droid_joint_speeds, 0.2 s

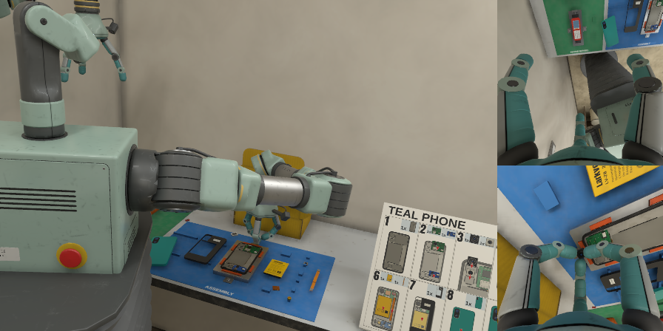R joints 59 67 -68 99 -135 103 77, 451 -430 34, 0 0 -100, -20 98 0, 13, tips 0 -14 133, 13 7 132, -13 8 132. L joints 135 11 -99 65 -101 137 -84, 466 46 495, 0 0 -100, 0 -100 0, 142, tips 0 82 147, 71 -41 147, -71 -41 147. Torso joints 355. Base. Camera -669 -278 666, 94 -9 -33, -7 -100 7

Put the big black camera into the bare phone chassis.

[-0.01, -0.13, 0.01, 0.21, -0.13, 0.12, 0.44, 1.00, 0.000, 0.000, 0.000, 0.000, 0.000, 0.000, 0.000, 0.000, 0.000, 0.00, 0.00, 0.00, 0.00, 0.00, 0.00, 0.00, 0.00, 0.000, 0.000, 0.000, 0.000, 0.000, 0.000, 0.000, 0.000, 0.000, 0.000, 0.000, 0.000, 0.00]
